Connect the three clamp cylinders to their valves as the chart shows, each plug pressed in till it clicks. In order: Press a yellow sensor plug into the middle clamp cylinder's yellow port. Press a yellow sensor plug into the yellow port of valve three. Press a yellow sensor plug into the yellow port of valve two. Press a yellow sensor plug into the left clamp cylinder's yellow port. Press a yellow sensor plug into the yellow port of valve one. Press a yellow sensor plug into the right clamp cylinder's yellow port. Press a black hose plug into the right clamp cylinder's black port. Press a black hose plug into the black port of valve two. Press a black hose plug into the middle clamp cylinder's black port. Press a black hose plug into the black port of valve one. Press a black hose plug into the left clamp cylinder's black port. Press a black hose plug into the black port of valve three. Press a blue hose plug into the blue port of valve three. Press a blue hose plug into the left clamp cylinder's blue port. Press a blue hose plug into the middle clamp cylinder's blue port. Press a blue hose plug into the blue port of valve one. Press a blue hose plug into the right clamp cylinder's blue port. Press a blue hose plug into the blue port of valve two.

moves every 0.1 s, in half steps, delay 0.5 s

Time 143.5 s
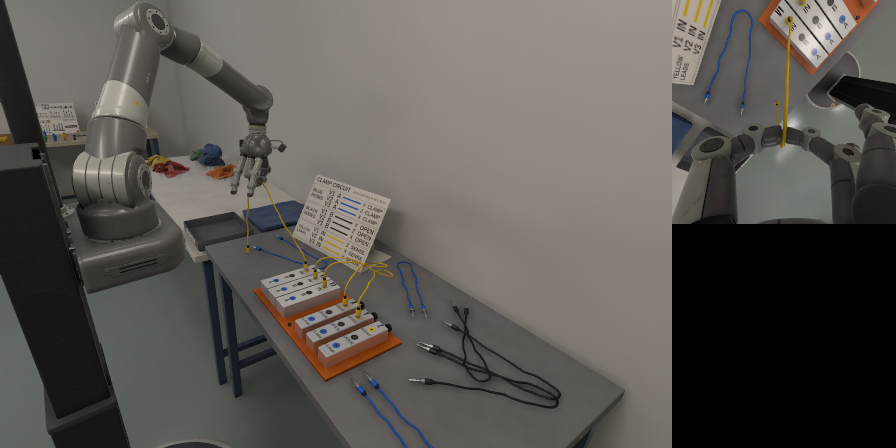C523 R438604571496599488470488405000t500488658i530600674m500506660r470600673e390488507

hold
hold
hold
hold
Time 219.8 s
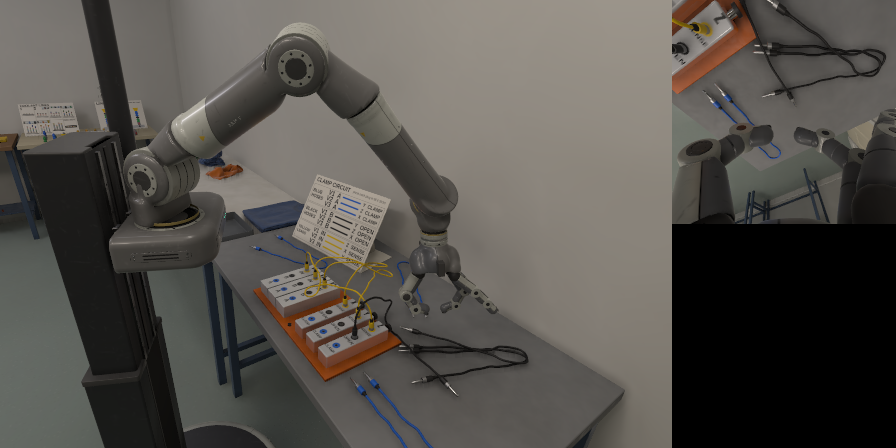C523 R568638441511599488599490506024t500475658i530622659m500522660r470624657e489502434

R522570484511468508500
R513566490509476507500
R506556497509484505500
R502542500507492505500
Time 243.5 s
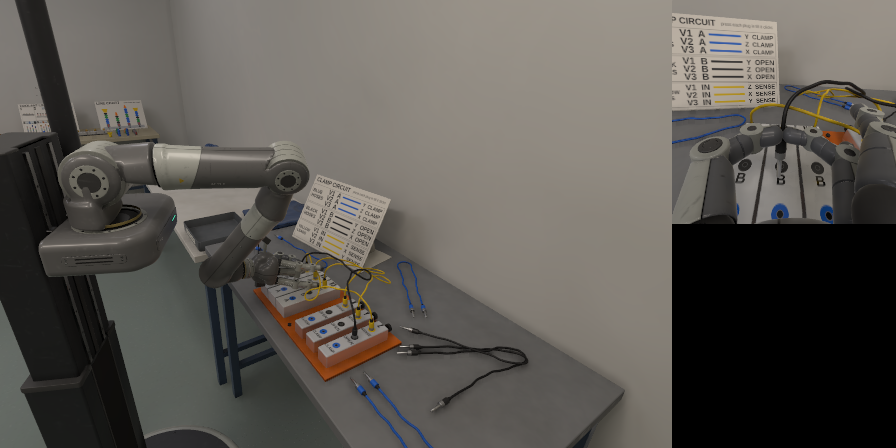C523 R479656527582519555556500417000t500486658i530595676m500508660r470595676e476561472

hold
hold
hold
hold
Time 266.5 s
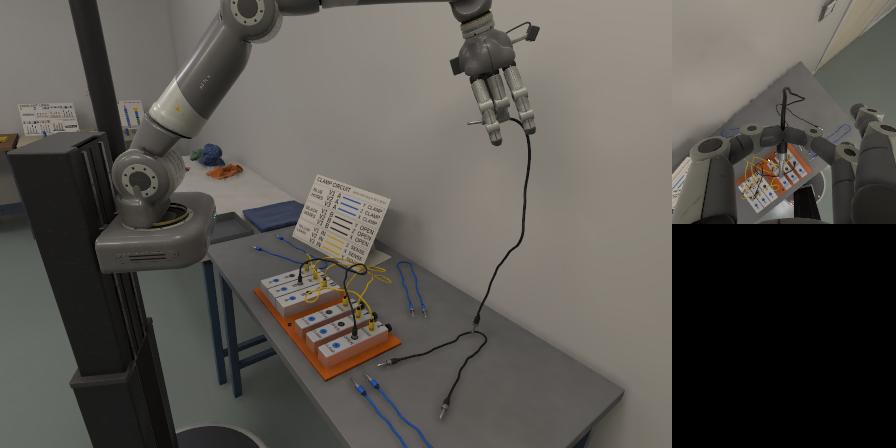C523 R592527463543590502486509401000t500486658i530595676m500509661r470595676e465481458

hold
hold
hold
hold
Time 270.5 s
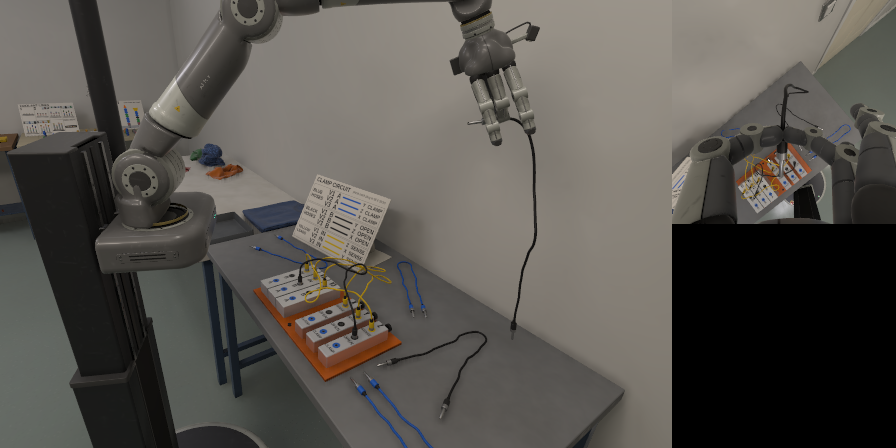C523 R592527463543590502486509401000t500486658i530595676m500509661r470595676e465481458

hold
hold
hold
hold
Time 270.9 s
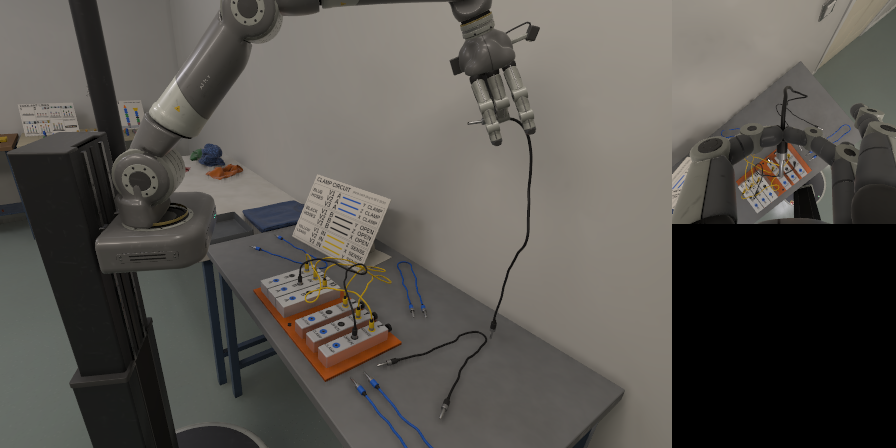C523 R592527463543590502486509401000t500486658i530595676m500509661r470595676e465481458

hold
hold
hold
hold
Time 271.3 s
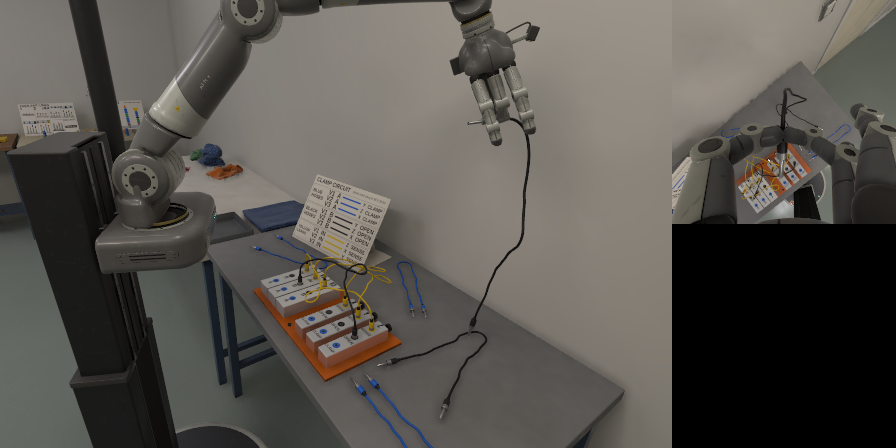C523 R592527463543590502486509401000t500486658i530595676m500509661r470595676e465481458

hold
hold
hold
hold
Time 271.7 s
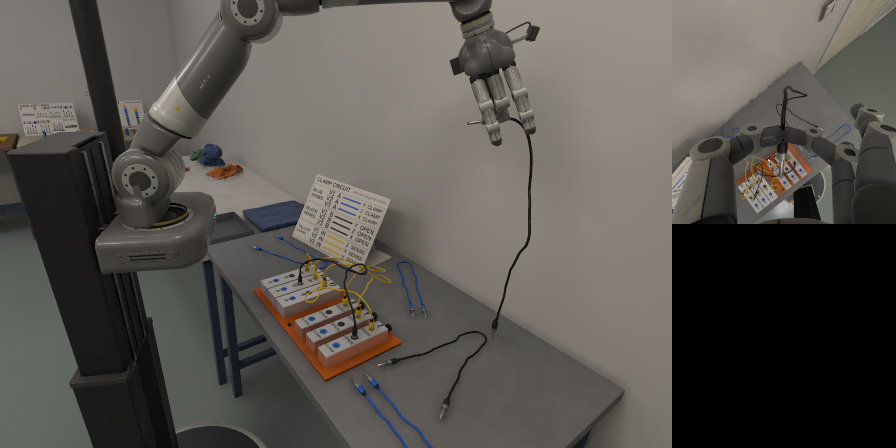C523 R592527463543590502486509401000t500486658i530595676m500509661r470595676e465481458

hold
hold
hold
hold
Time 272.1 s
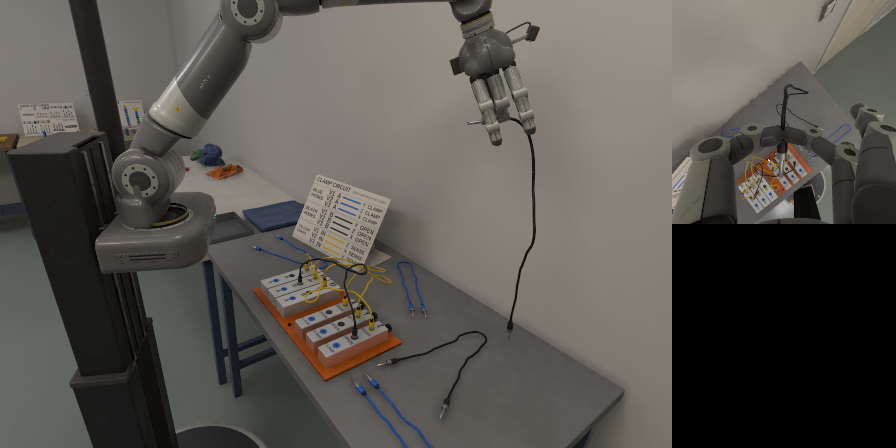C523 R592527463543590502486509401000t500487658i530595676m500509661r470595676e465481458

hold
hold
hold
hold
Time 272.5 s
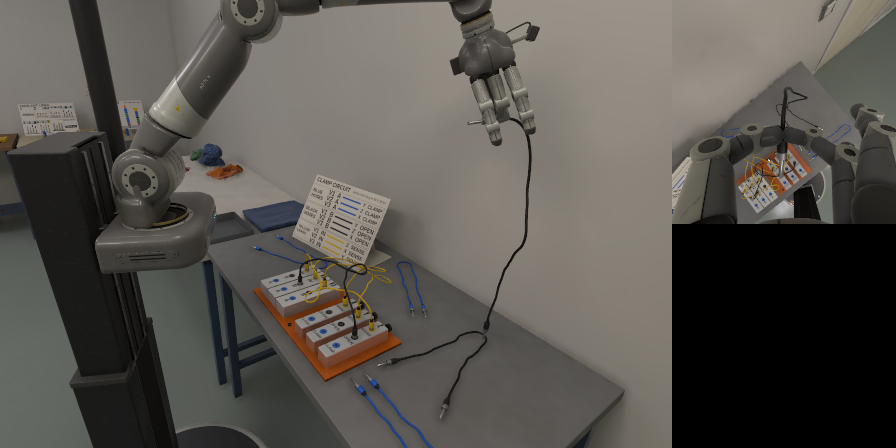C523 R592527463543590502486509401000t500487658i530595676m500509661r470595676e465481458

hold
hold
hold
hold
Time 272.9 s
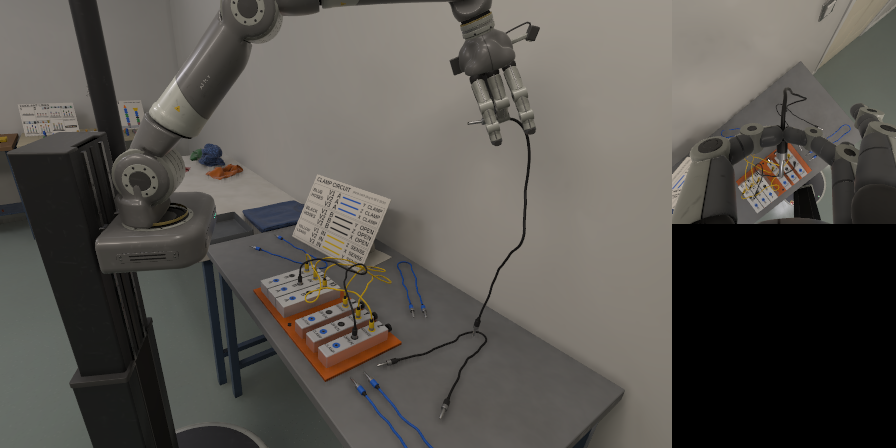C523 R592527463543590502486509401000t500487658i530595676m500509661r470595676e465481458

hold
hold
hold
hold
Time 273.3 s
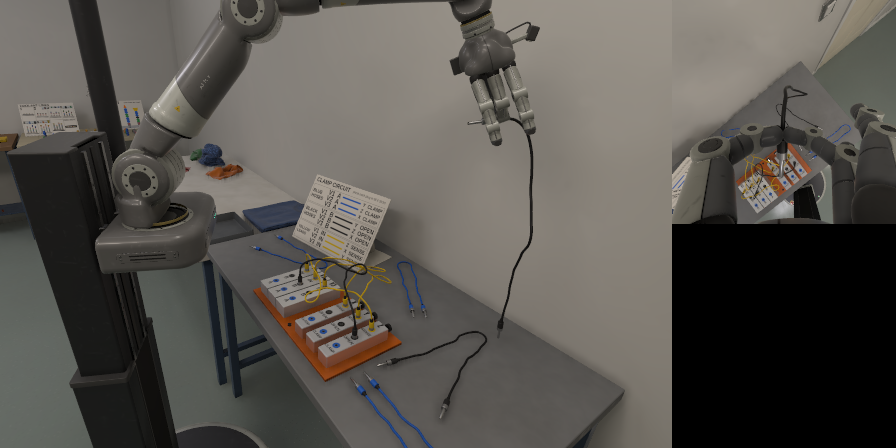C523 R592527463543590502486509401000t500487658i530595676m500509661r470595676e465481458

hold
hold
hold
hold
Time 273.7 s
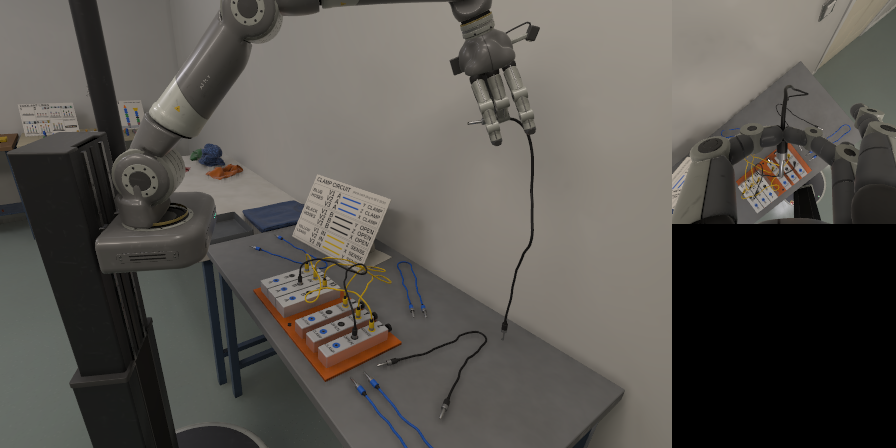C523 R592527463543590502486509401000t500487658i530595676m500509661r470595676e465481458

hold
hold
hold
hold
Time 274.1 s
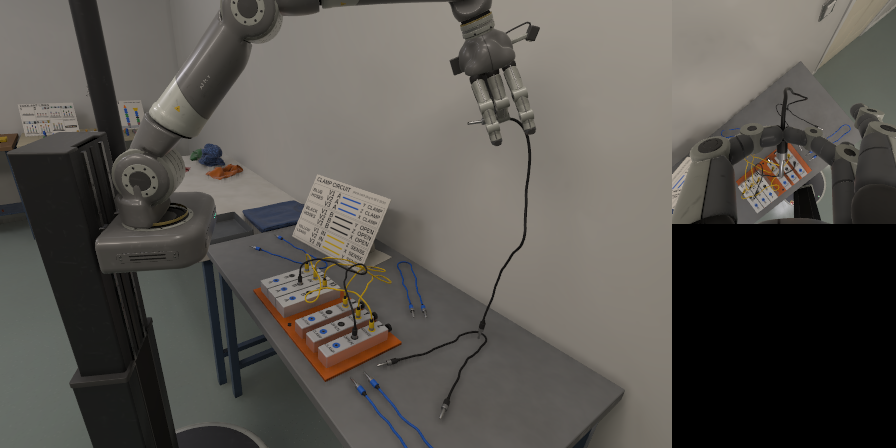C523 R592527463543590502486509401000t500487658i530595676m500509661r470595676e465481458

hold
hold
hold
hold
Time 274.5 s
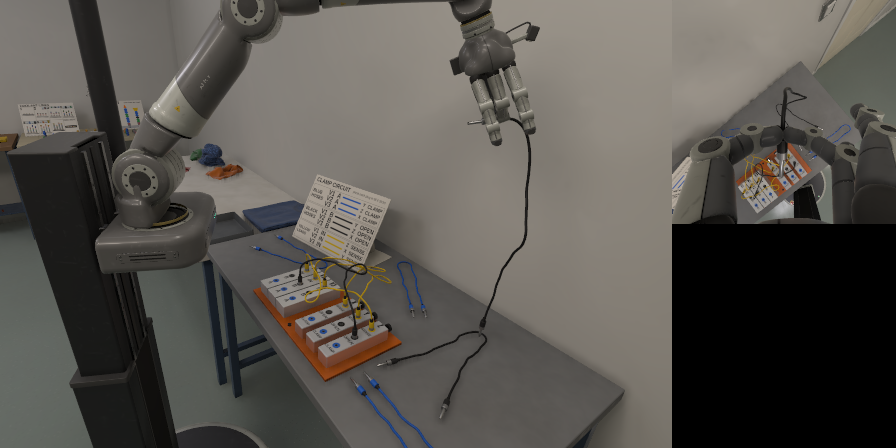C523 R592527463543590502486509401000t500487658i530595676m500509661r470595676e465481458

hold
hold
hold
hold
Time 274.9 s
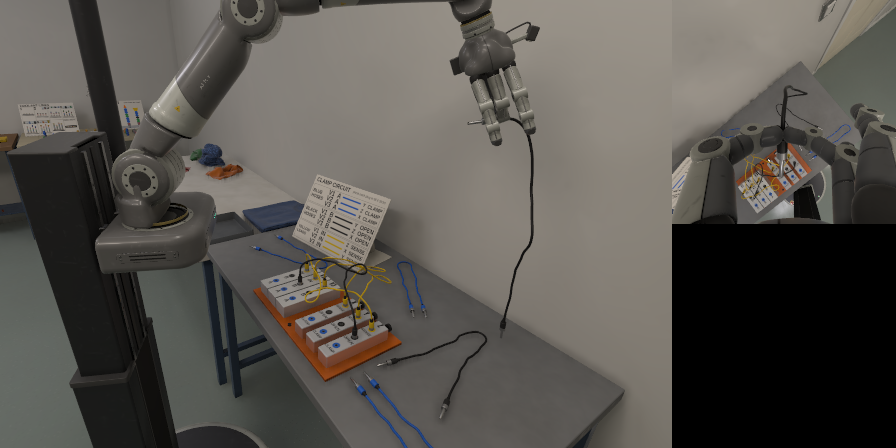C523 R592527463543590502486509401000t500487658i530595676m500509661r470595676e465481458

hold
hold
hold
hold
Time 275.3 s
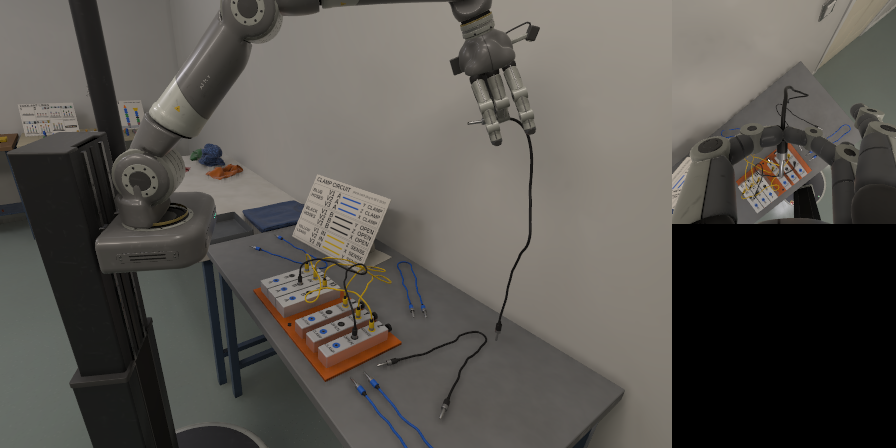C523 R592527463543590502486509401000t500487658i530595676m500509661r470595676e465481458

hold
hold
hold
hold
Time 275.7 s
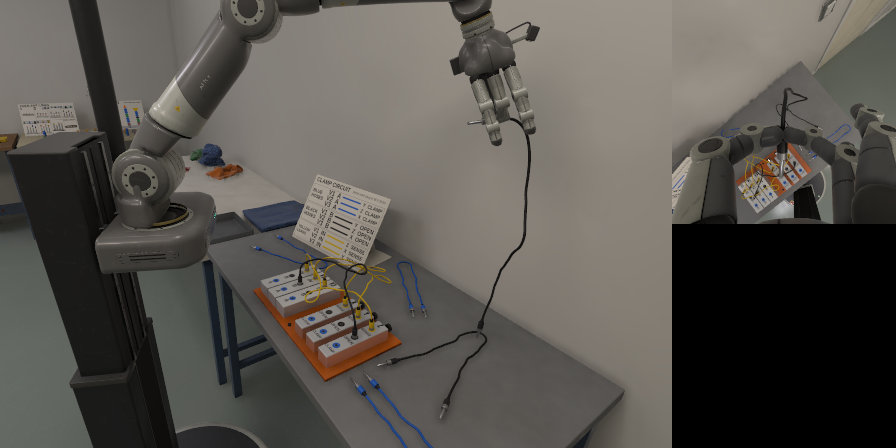C523 R592527463543590502486509401000t500487658i530595676m500509661r470595676e465481458

hold
hold
hold
hold
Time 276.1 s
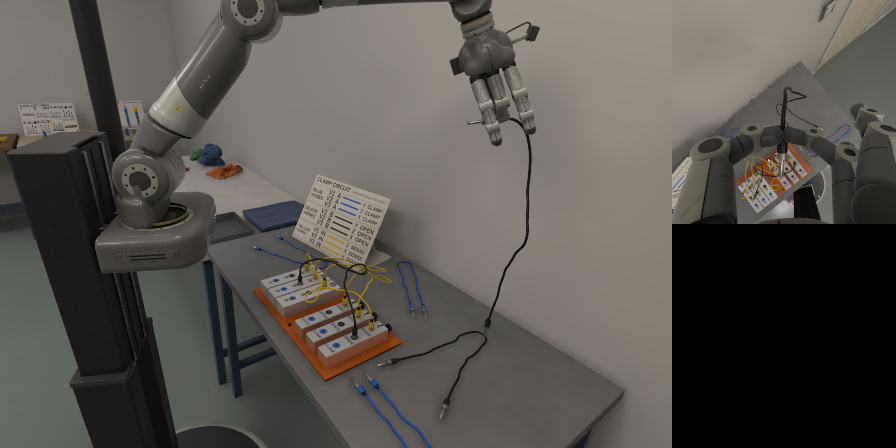C523 R592527463543590502486509401000t500487658i530595676m500509661r470595676e465481458

hold
hold
hold
hold
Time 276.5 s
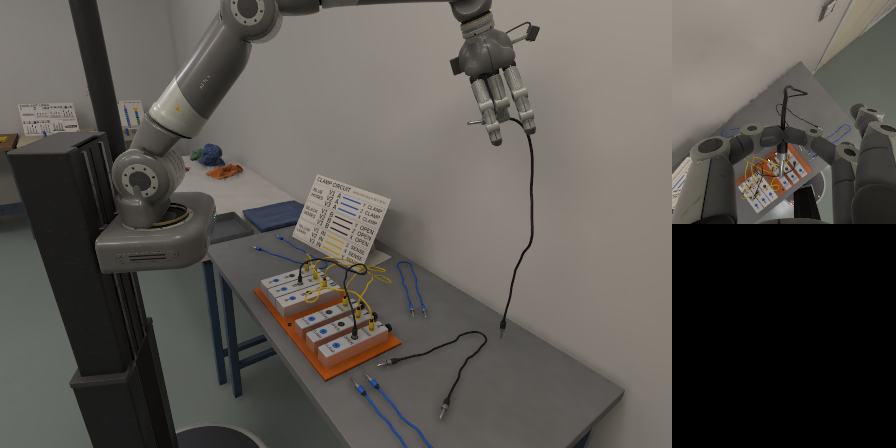C523 R592527463543590502486509401000t500487658i530595676m500509661r470595676e465481458

hold
hold
hold
hold
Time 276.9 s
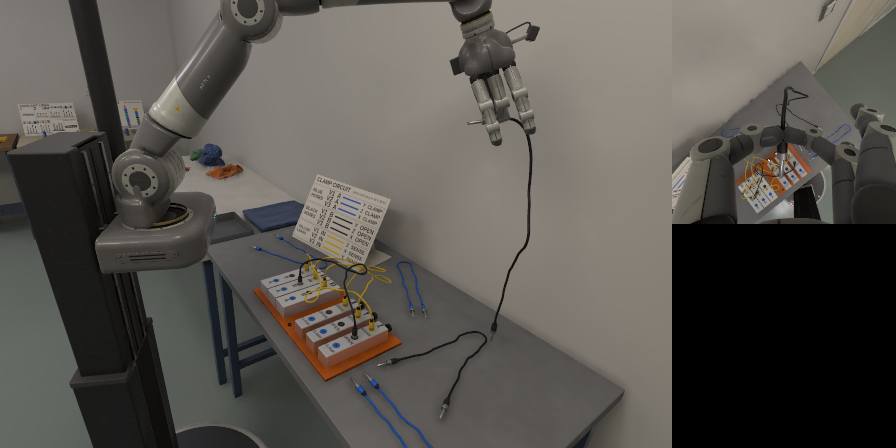C523 R592527463543590502486509401000t500487658i530595676m500509661r470595676e465481458

hold
R497498521498492500500
R495498541496482501500
R492502566494476501500
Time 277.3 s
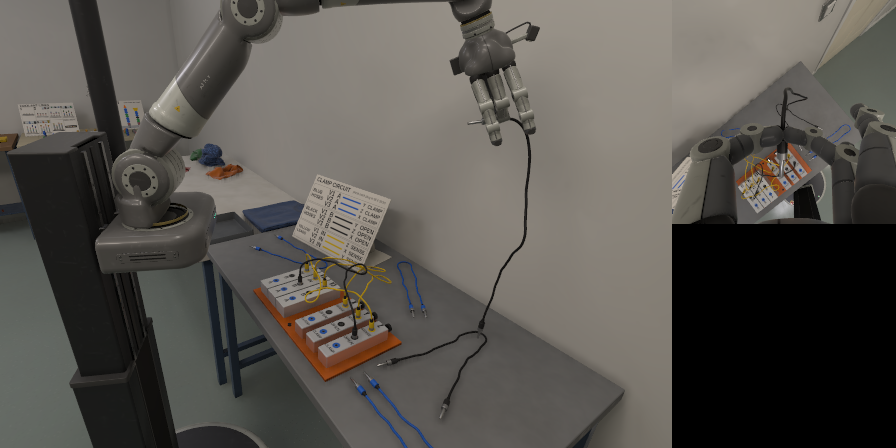C523 R592527463543590502486509401000t500487658i530595676m500509661r470595676e465481458

R494512576492472501500
R502544550491472506500
R512576512490476512500
R519592479492482513500e542536487
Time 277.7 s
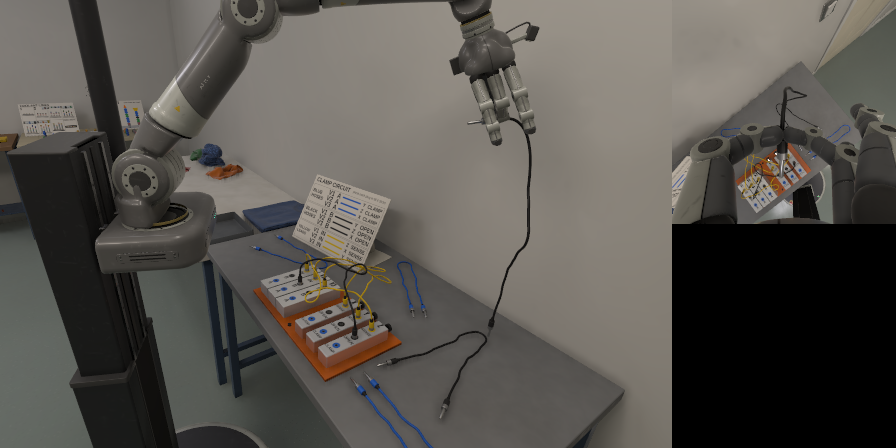C523 R591527464542591503488508401000t500487658i530595676m500509661r470595676e465481458

R520594462494488513500
R517590457494490511500
R513590457494490511500
R511592456496490513500
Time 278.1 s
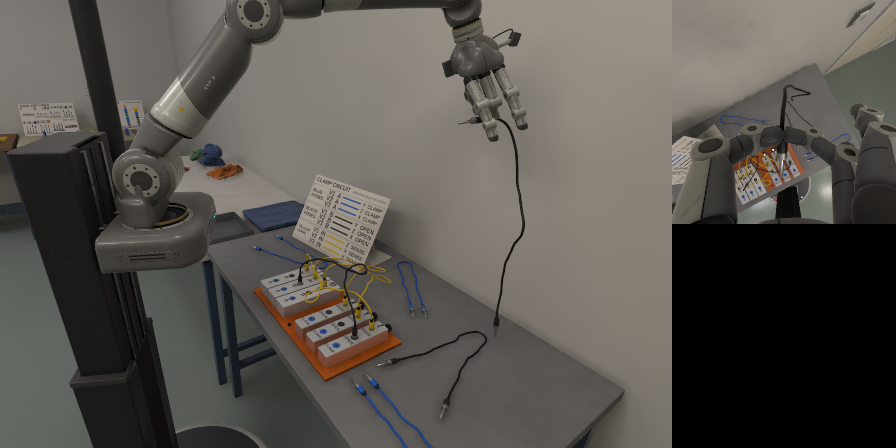C523 R590531478539592505508502400000t500487658i530595676m500509661r470595676e466482462

R507592454496490513500
R501590453496490513500
R493590455496490515500
R489590455496488515500
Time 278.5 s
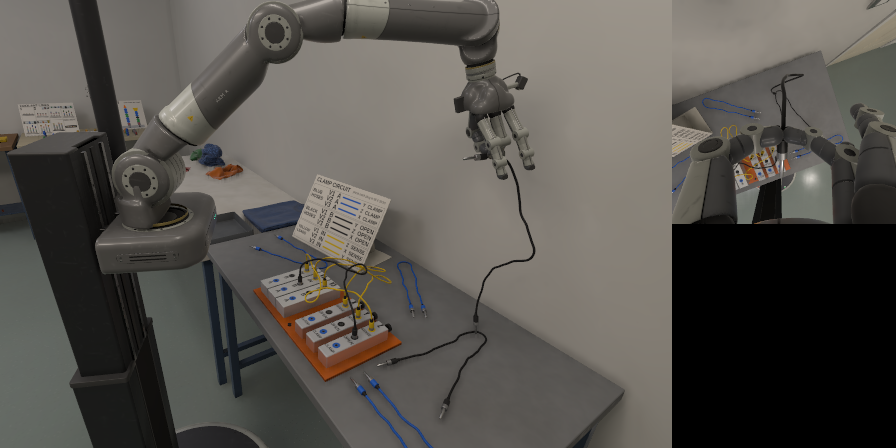C523 R595554470528596504521498402000t500487658i530595676m500509661r470595676e478493458

R488590453496488515500
R487586456498488512500
R487580459498488512500
R488568465498490511500
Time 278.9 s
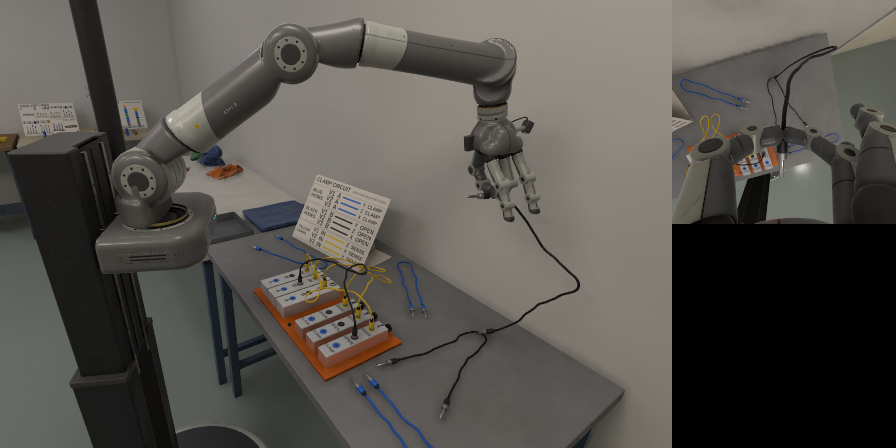C523 R595572461519598503528497404000t500487658i530595676m500509661r470595676e483500455

R491556471497492507500
R492540477497492505500
R494528485499494504500
R497514492
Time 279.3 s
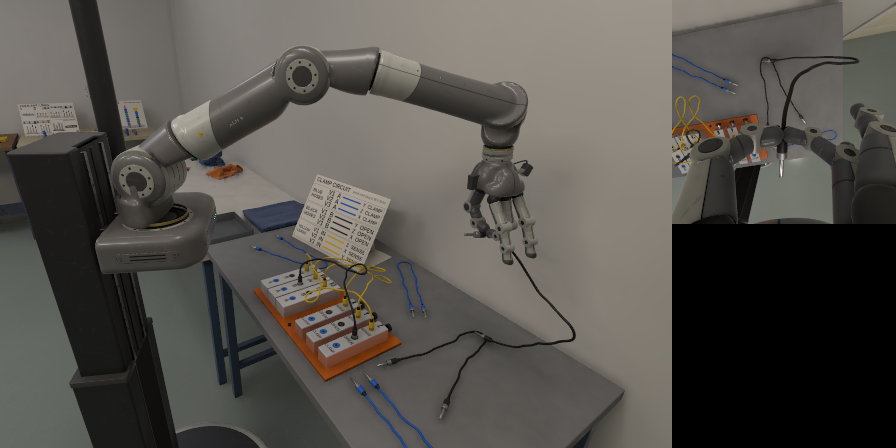C523 R592594450507600502538499407000t500487658i530595676m500509661r470595676e491511450

hold
hold
hold
hold
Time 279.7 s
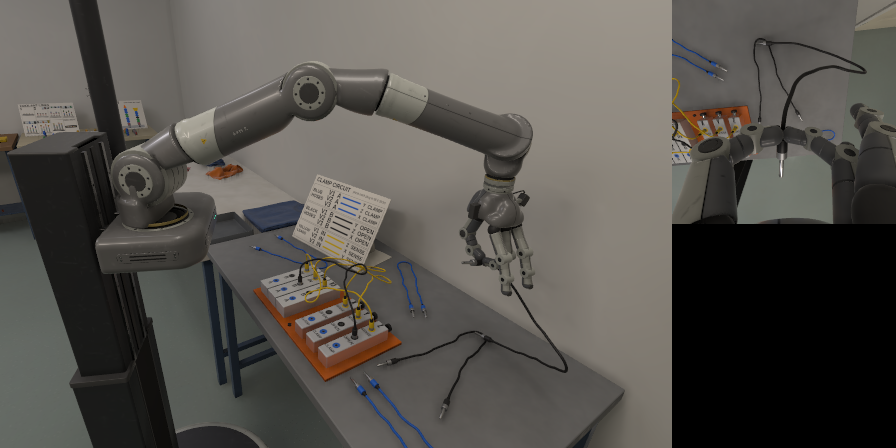C523 R590606444501600500544500410000t500487658i530595676m500509661r470595676e493516448

hold
hold
B498500500
B488500500
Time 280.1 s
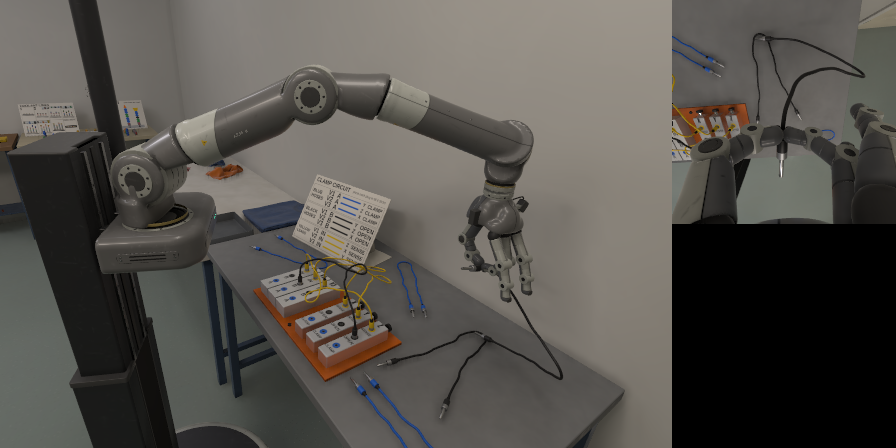C523 R590607443500600500544500410000t500487658i530595676m500509661r470595676e493516448

B473500500
B459500500
B450500499
B445500499
